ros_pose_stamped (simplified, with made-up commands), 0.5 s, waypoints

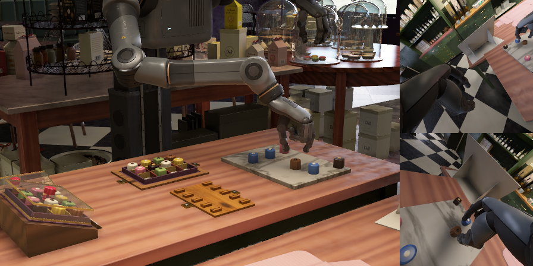R 686 -164 71, 1 0 -100, 91 40 1, 19, tips 17 22 124, 26 71 125, 6 44 75, -13 40 66. L 451 244 291, 0 0 -100, -100 0 0, 32, tips 17 -23 124, 26 -71 125, 6 -71 124, -15 -72 121. Camera 1509 -1359 506, -67 69 -27, 72 70 -1
right_pose: {position: {x: 0.6863, y: -0.1639, z: 0.0710}, orientation: {x: 0.546, y: 0.838, z: 0.004, w: 0.003}}
right_gripper: {position: 0.0186}
right_thumb: {thumb_x: 0.0168, thumb_y: 0.0221, thumb_z: 0.1236}
right_index: {index_x: 0.0257, index_y: 0.0709, index_z: 0.1252}
right_middle: {middle_x: 0.0056, middle_y: 0.0436, middle_z: 0.0745}
right_ring: {ring_x: -0.0131, ring_y: 0.0402, ring_z: 0.0664}
left_pose: {position: {x: 0.4505, y: 0.2436, z: 0.2911}, orientation: {x: -0.707, y: 0.707, z: 0.000, w: 0.000}}
left_gripper: {position: 0.0316}
left_thumb: {thumb_x: 0.0166, thumb_y: -0.0230, thumb_z: 0.1236}
left_index: {index_x: 0.0257, index_y: -0.0712, index_z: 0.1246}
left_middle: {middle_x: 0.0056, middle_y: -0.0709, middle_z: 0.1244}
left_ring: {ring_x: -0.0148, ring_y: -0.0717, ring_z: 0.1211}

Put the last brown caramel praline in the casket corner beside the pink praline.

right_pose: {position: {x: 0.6875, y: -0.1643, z: 0.0457}, orientation: {x: 0.546, y: 0.837, z: 0.009, w: 0.005}}
right_gripper: {position: 0.0153}
right_thumb: {thumb_x: 0.0168, thumb_y: 0.0251, thumb_z: 0.1236}
right_index: {index_x: 0.0257, index_y: 0.0669, index_z: 0.1252}
right_middle: {middle_x: 0.0056, middle_y: 0.0439, middle_z: 0.0745}
right_ring: {ring_x: -0.0133, ring_y: 0.0402, ring_z: 0.0657}
left_pose: {position: {x: 0.4506, y: 0.2442, z: 0.2909}, orientation: {x: -0.707, y: 0.707, z: 0.000, w: 0.000}}
left_thumb: {thumb_x: 0.0167, thumb_y: -0.0227, thumb_z: 0.1236}
left_index: {index_x: 0.0257, index_y: -0.0714, index_z: 0.1246}
left_middle: {middle_x: 0.0056, middle_y: -0.0708, middle_z: 0.1244}
left_ring: {ring_x: -0.0151, ring_y: -0.0712, ring_z: 0.1211}
